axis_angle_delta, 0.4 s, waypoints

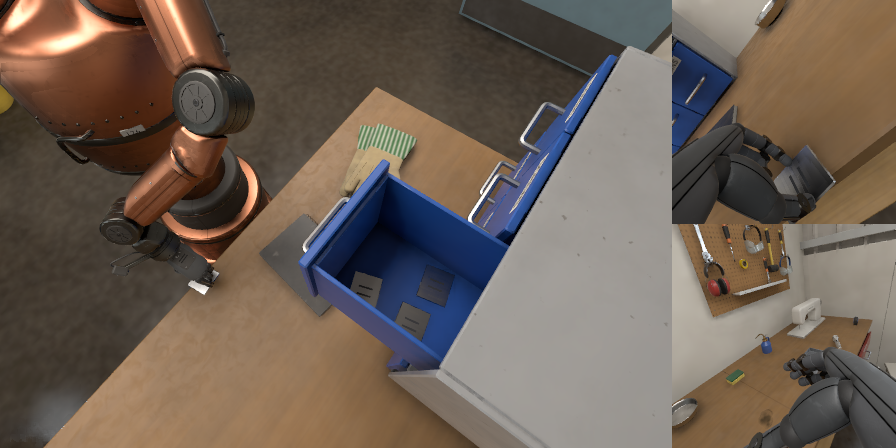R 540 -84 478, 41 72 -55, 86 -51 -2, 81, tips 13 -10 103, 18 89 104, 3 90 105, -11 90 102. L 452 119 14, 0 -1 -100, -59 -80 1, 22, tips 13 -14 105, 13 -61 105, 5 -37 55, -8 -35 49. Camera 699 405 793, -40 5 -92, 14 99 -1

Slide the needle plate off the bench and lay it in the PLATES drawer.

right position: 0.0 0.0 0.0
left position: -3.7 -3.6 1.0; rotation: 0.18 0.70 0.69 0.7; gripper: 0.7; thumb: 0.2 -2.0 -0.5; index: 0.2 2.0 -0.6; middle: 0.0 0.0 0.0; ring: 0.0 -0.1 -0.2
